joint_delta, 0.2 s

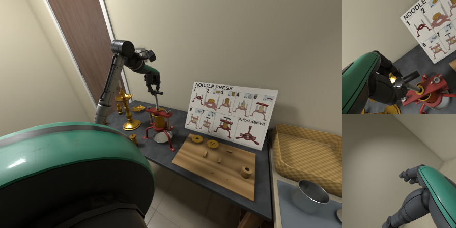R joints 6 13 62 128 87 -63 44, 385 -448 376, 71 70 11, 67 -71 21, 96, tips 15 -12 123, 21 106 124, 4 106 125, -13 107 122, -28 104 102. L joints 8 60 49 110 57 -106 8, 371 559 307, 3 2 -100, -94 -35 -3, 8, tips 15 -31 124, 15 -63 125, 7 -45 63, -10 -42 56, -22 -42 50. Torso joints 265. Base. Head 52 29. Camera 102 72 520, 49 69 -53, 78 -62 -8

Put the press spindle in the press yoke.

L495491502506495502498492t501484495i502515495m500500500r500500501l501500500 B500500500
